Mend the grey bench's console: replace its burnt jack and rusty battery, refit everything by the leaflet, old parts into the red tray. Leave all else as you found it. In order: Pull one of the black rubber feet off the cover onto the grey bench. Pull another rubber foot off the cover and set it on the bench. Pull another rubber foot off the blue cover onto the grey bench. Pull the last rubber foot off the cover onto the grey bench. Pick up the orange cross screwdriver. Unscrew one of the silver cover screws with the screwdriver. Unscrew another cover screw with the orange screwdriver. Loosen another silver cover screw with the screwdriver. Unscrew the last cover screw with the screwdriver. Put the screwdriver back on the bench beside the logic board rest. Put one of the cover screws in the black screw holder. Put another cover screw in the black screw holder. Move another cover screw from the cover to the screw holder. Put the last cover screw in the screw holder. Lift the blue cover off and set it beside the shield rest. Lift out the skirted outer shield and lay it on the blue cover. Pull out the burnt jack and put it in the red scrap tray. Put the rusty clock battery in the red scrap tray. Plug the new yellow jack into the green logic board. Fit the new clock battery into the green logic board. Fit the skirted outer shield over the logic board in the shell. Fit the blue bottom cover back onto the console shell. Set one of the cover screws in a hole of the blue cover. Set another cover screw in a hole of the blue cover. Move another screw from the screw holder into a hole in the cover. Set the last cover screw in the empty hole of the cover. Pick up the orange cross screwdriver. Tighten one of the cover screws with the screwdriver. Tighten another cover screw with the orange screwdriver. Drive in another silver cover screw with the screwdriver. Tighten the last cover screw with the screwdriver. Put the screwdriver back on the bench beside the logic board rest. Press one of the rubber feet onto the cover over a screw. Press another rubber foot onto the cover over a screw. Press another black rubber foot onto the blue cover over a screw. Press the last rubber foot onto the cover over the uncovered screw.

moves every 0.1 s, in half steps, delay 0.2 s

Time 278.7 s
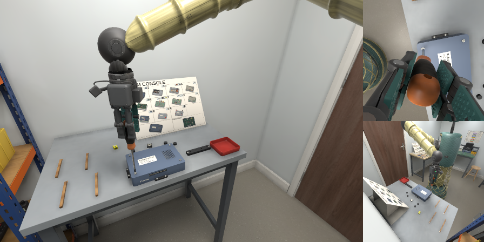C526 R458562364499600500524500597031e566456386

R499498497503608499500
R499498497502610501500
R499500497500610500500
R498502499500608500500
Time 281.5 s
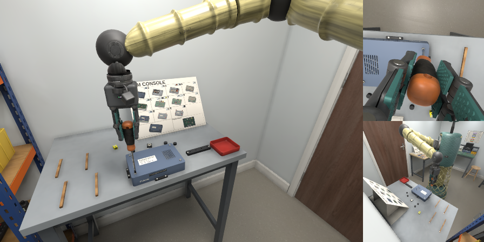C526 R458563364501600499408500461031e568474395

R499508502499392502500
R500508500499394502500
R500508500499394502500
R498508499497406501500
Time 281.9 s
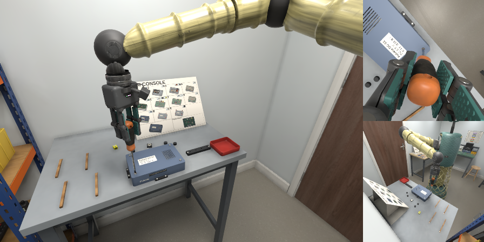C526 R458563364501600500462501408031e569478396

R498508499497444501500
R500508500499480502500
hold
hold
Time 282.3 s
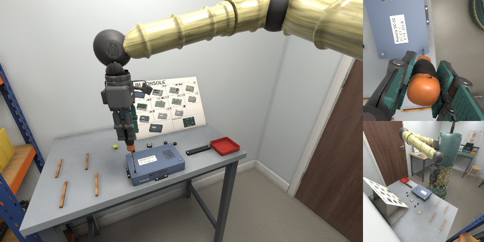C526 R458563364502600501504501400031e569480397

R497498501497520501500
R499490502498544499500
R499488502500572500500e503494499
R500492500502592501500e504488497
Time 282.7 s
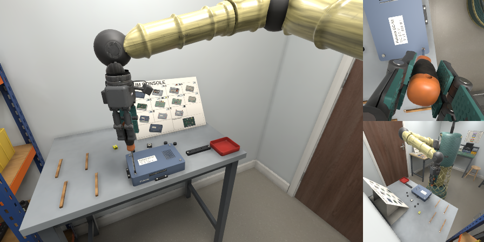C526 R457562364502600500488500401031e569479396

R500498500502602501500
R500500500500604500500
R500498500499606502500
R503498499500606500500
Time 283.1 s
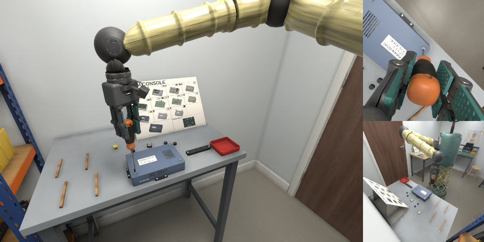C526 R457561364501600499425500434031e569475395

R503498499500604500500
R500498500502604501500
R500500500502604501500
R500498500500604500500
